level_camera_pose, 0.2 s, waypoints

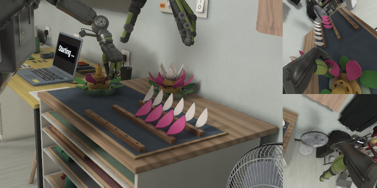R 31 106 711, 0 100 -1, 100 0 8, 96, tips 15 -12 123, 21 106 124, 4 106 125, -13 107 122, -28 104 102. L -119 399 1529, -7 100 6, -68 -9 72, 0, tips 14 -44 123, 24 -54 125, 6 -54 126, -10 -43 56, -22 -41 51. Base. Camera 493, 1 29 96, 100 -4 0
R508527428500600499600500508096t500500500i500500500m500500500r500500500l500500500 L470600632493600506432491572000t500500500i500500500m500500500r500500500l500500500 B500500500

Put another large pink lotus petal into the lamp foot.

L470601632496600504430495571000t505464479i495520490m499522486r500499499l501501501
